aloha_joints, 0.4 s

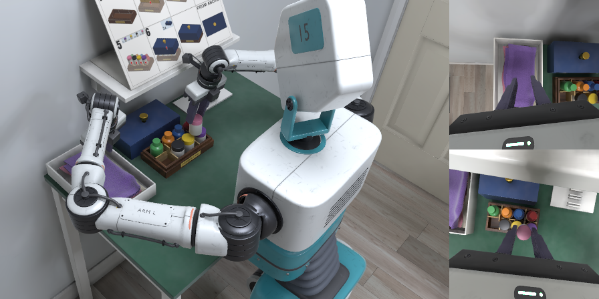R joints 80 35 -71 103 -109 99 -114, 513 -151 156, 26 -2 -97, -5 -100 0, 39. L joints 87 34 -83 85 78 -79 -122, 602 150 142, 30 -12 -95, 10 -98 15, 37. Torso joints 328. Base. Camera -263 754 1194, 41 -58 -70, -76 -64 8
[1.515, 0.591, -1.443, 1.476, 1.353, -1.375, -2.130, 0.29, 1.390, 0.615, -1.235, 1.805, -1.910, 1.731, -1.990, 0.30, 0.328, 0.000, 0.000, 0.000]

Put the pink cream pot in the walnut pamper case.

[1.515, 0.592, -1.443, 1.476, 1.353, -1.374, -2.130, 0.29, 1.413, 0.437, -1.267, 1.704, -1.932, 1.736, -1.918, 0.27, 0.328, 0.000, 0.000, 0.000]
